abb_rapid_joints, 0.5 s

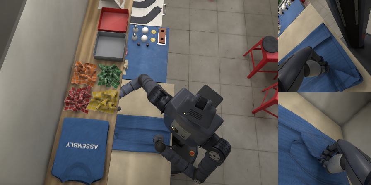R joints -29 38 26 100 79 -55 -55, 367 -447 43, 12 6 -99, 87 47 14, 0, tips 15 43 121, 22 57 125, 4 58 124, -13 53 122, -28 55 110. L joints 20 12 -77 113 45 -91 -56, 177 -55 35, 16 12 -98, 77 61 20, 0, tips 14 -41 126, 22 -51 126, 4 -51 127, -13 -47 122, -28 -49 109. Torso joints 751. Base. Camera 541 49 1784, -29 -27 -92, -70 72 1
T_ROB_R: MoveAbsJ [-28.7,37.7,26.3,99.9,79.3,-55.0,-54.8], vmax, fine, tool0;
T_ROB_R: g_MoveTo 0.0;
T_ROB_R: Set_thumb [15.4,43.4,121.4];
T_ROB_R: Set_index [22.0,57.0,125.2];
T_ROB_R: Set_middle [3.7,57.6,123.9];
T_ROB_R: Set_ring [-12.6,53.2,121.9];
T_ROB_R: Set_little [-28.0,55.3,109.6];
T_ROB_L: MoveAbsJ [20.1,11.8,-76.9,112.9,44.5,-91.1,-56.5], vmax, fine, tool0;
T_ROB_L: g_MoveTo 0.0;
T_ROB_L: Set_thumb [13.9,-41.3,125.8];
T_ROB_L: Set_index [22.0,-50.7,125.8];
T_ROB_L: Set_middle [3.6,-50.6,126.8];
T_ROB_L: Set_ring [-12.7,-47.2,121.9];
T_ROB_L: Set_little [-28.1,-49.4,109.5];
Set_torso [750.7];
Set_base [0.0,0.0,0.0];

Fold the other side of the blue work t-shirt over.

T_ROB_R: MoveAbsJ [-29.6,37.5,27.2,99.0,80.6,-55.1,-56.9], vmax, fine, tool0;
T_ROB_R: Set_thumb [17.6,55.3,116.4];
T_ROB_R: Set_index [20.7,46.0,121.1];
T_ROB_R: Set_middle [4.0,54.2,122.4];
T_ROB_R: Set_little [-27.8,55.8,109.6];
T_ROB_L: MoveAbsJ [19.8,11.6,-77.3,112.2,44.0,-90.5,-56.6], vmax, fine, tool0;
T_ROB_L: Set_thumb [17.7,-68.9,114.3];
T_ROB_L: Set_index [19.8,-35.8,119.1];
T_ROB_L: Set_middle [4.7,-41.1,121.8];
T_ROB_L: Set_ring [-12.7,-47.4,121.8];
T_ROB_L: Set_little [-28.0,-50.2,109.5];
Set_base [0.1,0.0,0.0];
